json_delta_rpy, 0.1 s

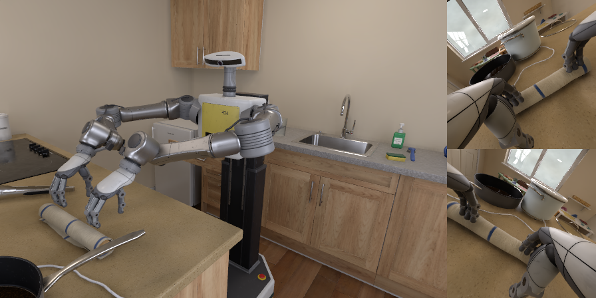R 738 -125 972, 1 12 -99, 100 5 1, 71, tips 11 7 134, 25 94 136, 6 95 136, -11 95 132. L 730 46 970, 2 -12 -99, -100 -5 -2, 71, tips 11 -7 134, 25 -95 136, 6 -95 135, -11 -96 131. Base. Camera 1099 744 1400, -77 -57 -28, -60 80 4

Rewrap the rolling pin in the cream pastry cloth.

{"right": {"position": {"x": 0.8, "y": 0.2, "z": -1.7}}, "left": {"position": {"x": 1.1, "y": 0.1, "z": -1.7}}}
